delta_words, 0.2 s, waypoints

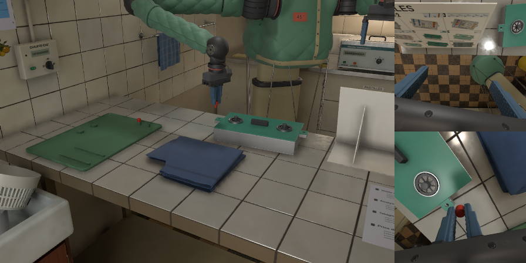R 73 436 1315, 0 100 0, -76 0 -65, 16. L 627 192 1199, 0 100 0, -74 0 67, 110. Base. Camera 589, 0 40 92, 100 0 0

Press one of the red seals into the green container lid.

R right 60 down 3 near 20 cw 2 close 16 L right 0 B500500500
